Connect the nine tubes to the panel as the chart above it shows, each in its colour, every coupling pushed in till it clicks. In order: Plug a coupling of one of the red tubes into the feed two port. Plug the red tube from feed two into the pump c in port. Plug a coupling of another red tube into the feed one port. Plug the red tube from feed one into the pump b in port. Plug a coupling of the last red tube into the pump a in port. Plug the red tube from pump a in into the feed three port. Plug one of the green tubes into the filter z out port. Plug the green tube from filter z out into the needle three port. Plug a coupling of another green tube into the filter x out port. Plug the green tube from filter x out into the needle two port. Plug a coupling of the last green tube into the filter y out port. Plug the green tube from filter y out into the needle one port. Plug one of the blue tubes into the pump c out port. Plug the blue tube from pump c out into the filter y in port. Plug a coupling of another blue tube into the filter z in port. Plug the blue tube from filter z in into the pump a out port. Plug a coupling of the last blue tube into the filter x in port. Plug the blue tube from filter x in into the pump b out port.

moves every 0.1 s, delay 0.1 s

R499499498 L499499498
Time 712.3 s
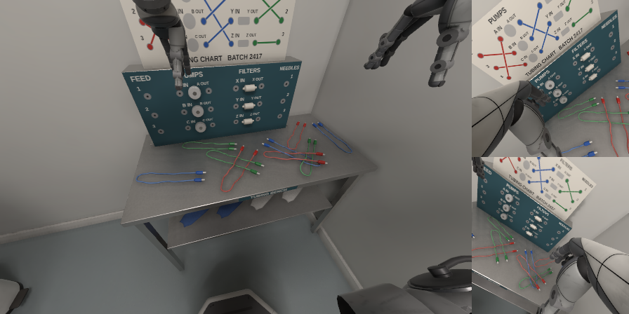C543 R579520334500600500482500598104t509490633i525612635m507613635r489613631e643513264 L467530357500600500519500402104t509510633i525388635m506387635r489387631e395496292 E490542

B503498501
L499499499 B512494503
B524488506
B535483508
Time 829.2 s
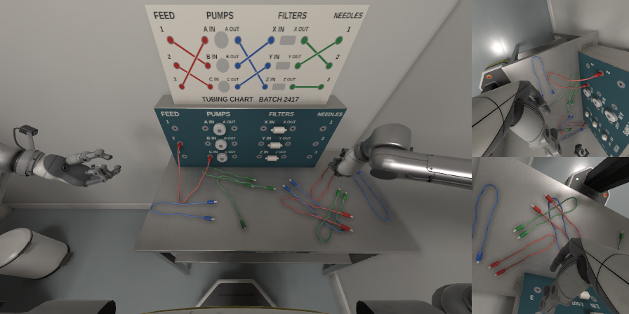C546 R605624355518562576468577445016t516528622i518574624m507547580r489543572e652548267 L411587326595500531500400500017t516472622i517426623m507453580r489456571e364608239 E500546

R495540468465511496500
R496530465466509493500
R498523462466507491500
R499519460466507490500e481517535
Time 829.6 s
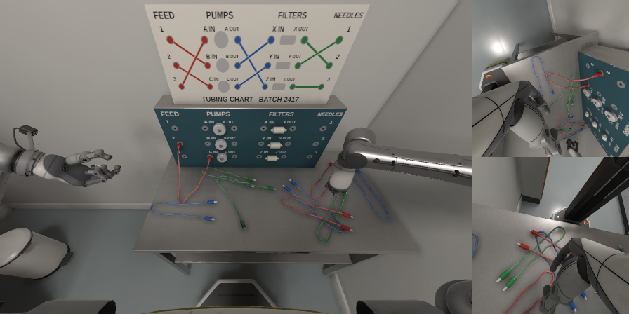C547 R605638341532586541465551421016t516528622i518574624m507547580r489543572e648554277 L411587326595500531500400500017t516472622i517426623m507453580r489456571e364608238 E500546

R499519460466507489500e479517535
R498520461466506489500e477521534
R499523466470505491500
R499528474477504493500
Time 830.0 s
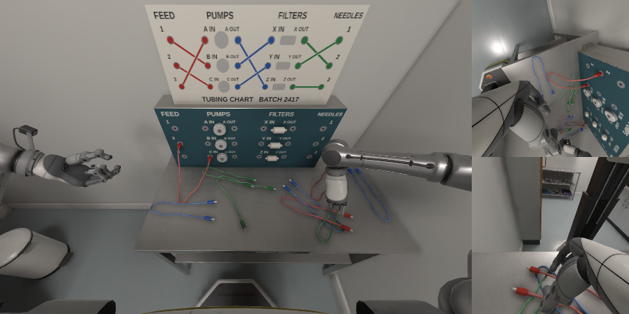C547 R606648320548587490462511408016t516528622i518574624m507547580r489543572e639564292 L411587326595500531500400500017t516472622i517426623m507453580r489456571e364608238 E500546

R499529482485503496500
R499524490492502498500
R500515497
R500507499
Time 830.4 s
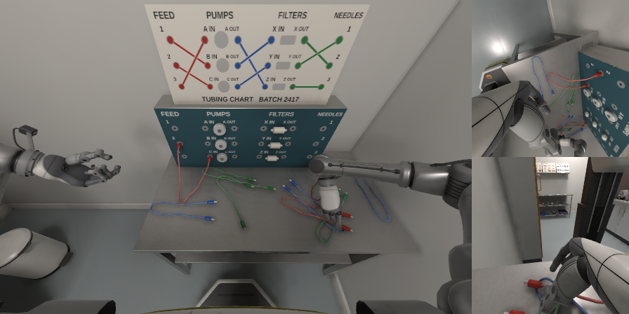C547 R605657315552582476459499409016t516528622i518574624m507547580r489543572e634572295 L411587326595500531500400500017t516472622i517426623m507453580r489456571e364608238 E500546

hold
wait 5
R501499499 L501499498
hold
hold
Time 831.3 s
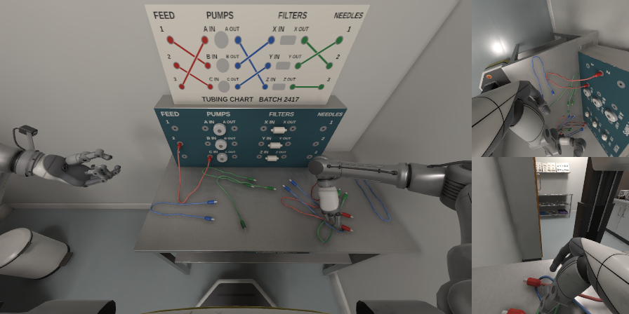C547 R606658315551583477459500409016t516528622i518574624m507547580r489543572e634573296 L411587326595500531500400500017t516472622i517426623m507453580r489456571e364609238 E500546

L501499499
hold
R504502497
R509505494
R516510489
R521513487501500501500
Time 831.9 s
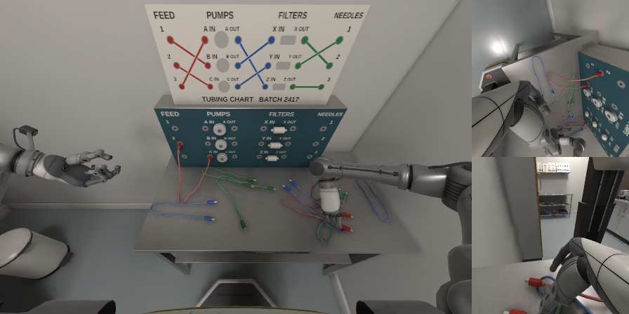C547 R608660314551583477459499409016t516528622i518574624m507547580r489543572e635574293 L411587326595500531500400500017t516472622i517426623m507453580r489456571e364609238 E500546

R519516488
R512517492
R506516495
R502513498
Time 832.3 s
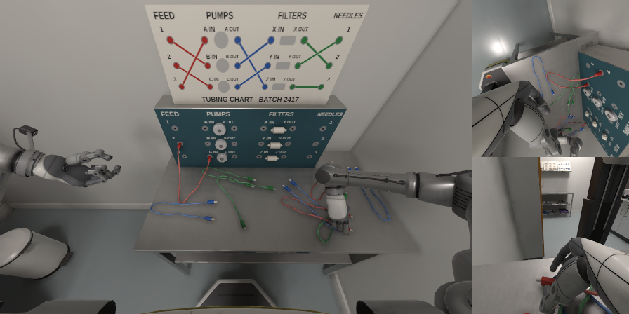C546 R614666310551583477459499409016t516528622i518574624m507547580r489543572e637575291 L411587326595500531500400500017t516472622i517426623m507453580r489456571e364609239 E500546

R500510499
R500507499
R500504499
hold
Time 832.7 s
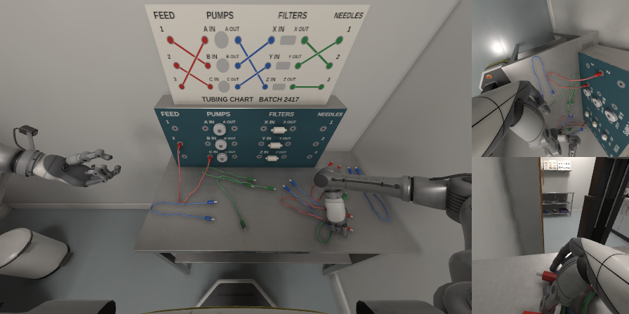C547 R615670310550583477459499409016t516528622i518574624m507547580r489543571e636578290 L411587326595500531500400500017t516472622i517426623m507453580r489456571e364609238 E500546

hold
Rt500501500i500499500
Rt501504500i500495500
R500501499t501505500
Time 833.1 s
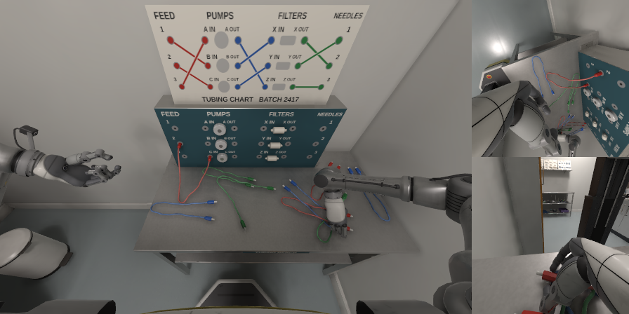C546 R615671310550584477459500409016t516528622i518574624m507547580r489543571e636578291 L411587326595500531500400500017t516472622i517426623m507453580r489456571e364609239 E500546

Rt501505500i501494500
Rt501505500i501494499
Rt501505500i501494499
Rt501505500i500494500
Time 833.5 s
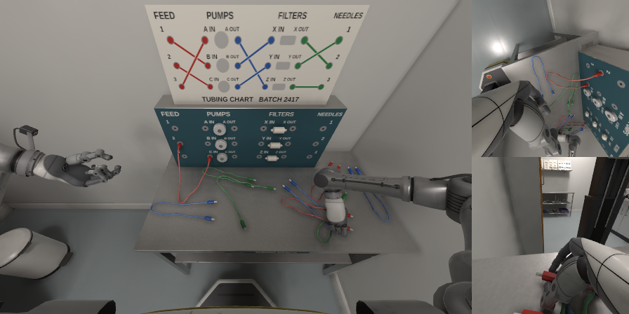C546 R615671310550584477459499409006t517535622i519567624m507547580r489543571e636578291 L411587326595500531500400500017t516472622i517426623m507453580r489456571e364609239 E500546

Rt500501500i500495500
Rt500504499i500496498
Rt502514495i503486493m500500498r500501498
Rt503524490i505478487m500500496r500500497
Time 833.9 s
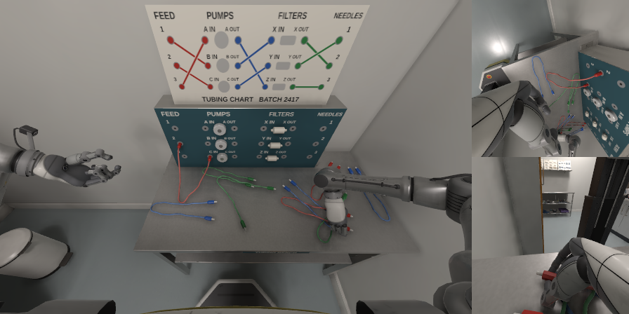C546 R615671310550584477459499409004t517536622i518565625m507547580r489543571e636578291 L411587326595500531500400500017t516472622i517426623m507453580r489456571e364609239 E500546

Rt503526488i505475484r500500497
Rt503525489i505476485m500500497r500500497
Rt502519491i504483490m500500497r500500497
R501500500t502519491m500500497r500500497
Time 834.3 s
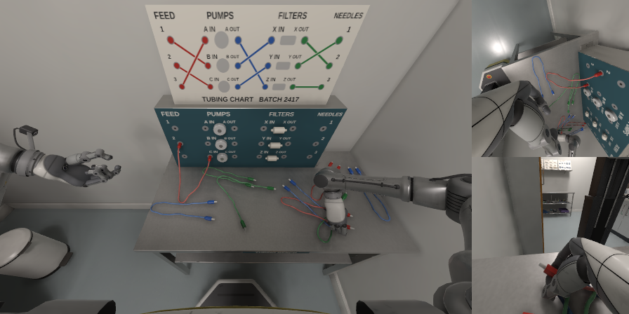C546 R615671310550584477460499409000t519546619i520556620m507547575r489544568e636578291 L411587326595500531500400500017t516472622i517426623m507453580r489456571e364609239 E500546

Rt502519491m500500497r500501497
Rt502520491m500500497r500501497
Rt502520490i504483489m500500497r500501497
Rt502520490i504482489m500501497r500501497
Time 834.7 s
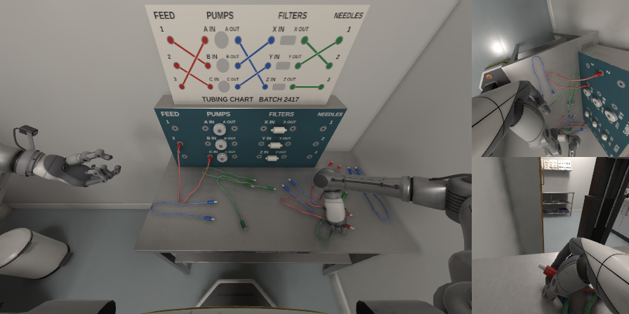C546 R615671310550583477460500409000t519546620i520555620m507547571r489545564e636578291 L411587326595500531500400500017t516472622i517426623m507453580r489456571e364609239 E500546

Rt502521490
Rt502521490r500501498
Rt502521490
Rt502521489i504481488
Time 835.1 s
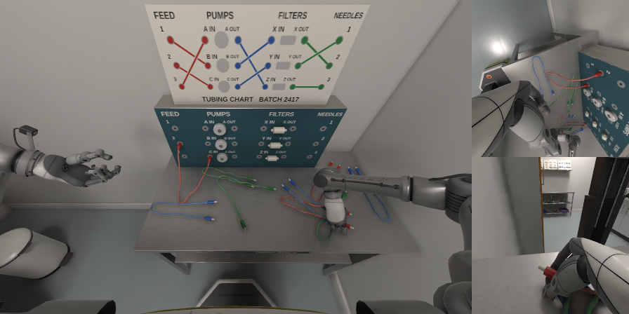C546 R615671310551583477459500409000t519546620i520555621m507548568r489546561e636578291 L411587326595500531500400500017t516472622i517426623m507453580r489456571e364609238 E500546

Rt502521489
R501500499t502522489
Rt502522489
Rt502522489
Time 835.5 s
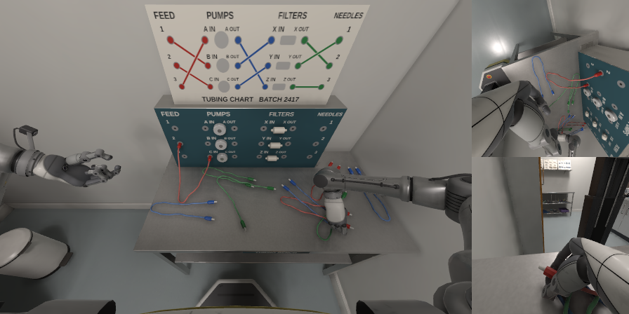C546 R615671310551583477459500409000t519546621i520555621m507548568r489547560e636578291 L411587326595500531500400500017t516472622i517426623m507453580r489456571e364609238 E500546

Rt501515493i503487492m500500502r500499501
Rt499499499i500502499m500500504r500498505
Rt497485501i498516502m500500507r500496508
R501500499t497482501i498518502m500499510r500497508
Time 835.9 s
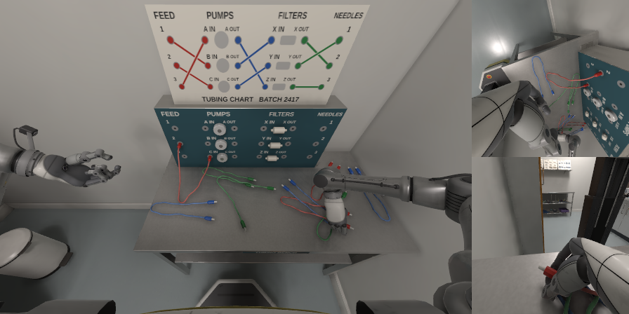C546 R615671310551583477459500409000t519545621i520556621m507548570r489545562e636578291 L411587326595500531500400500017t516472622i517426623m507453580r489456571e364609238 E500546

Rt497481502i498514502m500499509r500499508
Rt498486502r500501506
Rt498489502m500500501r500501505
Rt498491501r500501503
